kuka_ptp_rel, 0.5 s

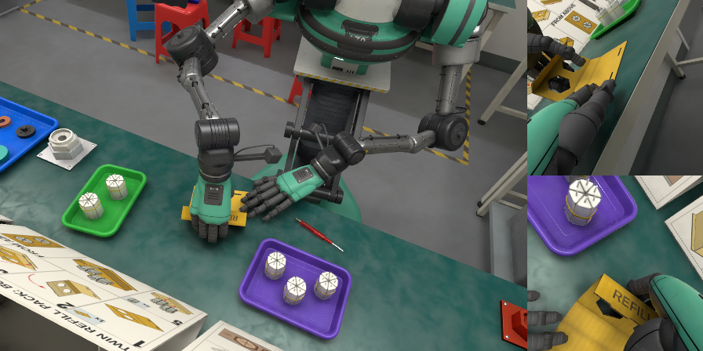R joints 64 36 -50 80 55 -89 22, 572 -213 830, -41 -6 -91, 90 13 -41, 60, tips 15 9 124, 21 84 125, 4 84 125, -12 85 122, -28 87 109. L joints 34 17 -53 101 29 -52 1, 465 -100 763, 15 -18 -97, -57 79 -23, 30, tips 55 -104 74, 27 -143 97, 4 -155 101, -18 -145 97, -40 -120 89. Torso joints 218. Base. Camera 994 -105 1470, -65 -5 -75, -20 97 11

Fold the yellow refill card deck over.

R: PTP_REL {A1 -8.55, A2 12.32, A3 2.79, A4 20.72, A5 -3.10, A6 9.35, A7 8.35}
R: GRIP(60.5)
R: SET_little({little_x -0.1, little_y 1.9, little_z -1.1})
L: PTP_REL {A1 -0.11, A2 -0.01, A3 -0.06, A4 -0.09, A5 -0.09, A6 0.13, A7 0.00}
L: GRIP(14.9)
L: SET_middle({middle_x 0.1, middle_y 3.6, middle_z 1.5})
SET_torso({t1 1.0})
